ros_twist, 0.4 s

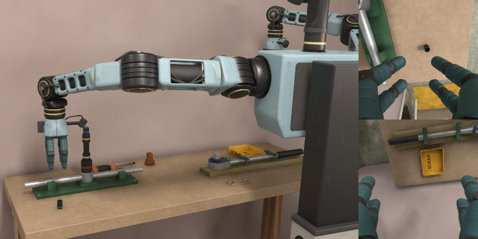R 539 -183 366, 0 0 -100, 0 100 0, 112, tips 19 -66 131, 19 66 131, -19 66 131, -19 -66 131. L 293 695 140, 0 -1 -100, -100 1 0, 33, tips 19 25 131, 19 -24 131, -19 -24 131, -19 24 131. Base. Camera -997 817 568, 91 -36 -23, -36 -93 3

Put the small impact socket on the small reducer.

right_twist: {linear: {x: 0.001, y: 0.001, z: 0.000}, angular: {x: 0.00, y: 0.00, z: 0.00}}
right_gripper: {position: 0.112}
right_thumb: {thumb_x: 0.000, thumb_y: 0.000, thumb_z: 0.000}
right_index: {index_x: 0.000, index_y: 0.000, index_z: 0.000}
right_middle: {middle_x: 0.000, middle_y: 0.000, middle_z: 0.000}
right_ring: {ring_x: 0.000, ring_y: 0.000, ring_z: 0.000}
left_twist: {linear: {x: -0.028, y: 0.023, z: -0.162}, angular: {x: 0.01, y: -0.01, z: -0.05}}
left_gripper: {position: 0.033}
left_thumb: {thumb_x: 0.000, thumb_y: 0.000, thumb_z: 0.000}
left_index: {index_x: 0.000, index_y: 0.000, index_z: 0.000}
left_middle: {middle_x: 0.000, middle_y: 0.000, middle_z: 0.000}
left_ring: {ring_x: 0.000, ring_y: 0.000, ring_z: 0.000}
cmd_vel: {linear: {x: 0.000, y: 0.000}, angular: {z: 0.000}}
